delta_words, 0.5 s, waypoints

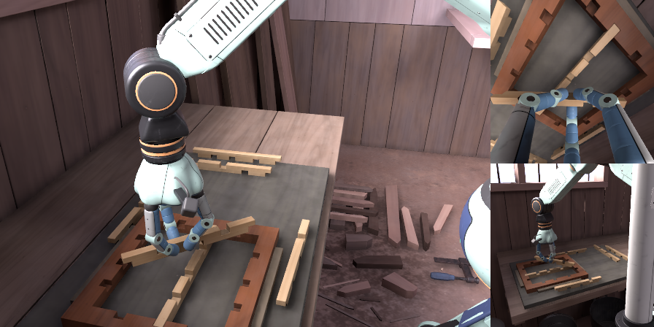R -102 419 565, 5 100 3, -100 5 7, 15, tips 0 -16 146, 11 4 146, -17 9 147. Base. Camera 505, 0 45 89, 100 0 0

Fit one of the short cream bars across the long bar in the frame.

R left 31 down 10 near 57 tipaway 2 cw 37 tipleft 1 close 14t500501499i496500499m506497497 B500500500
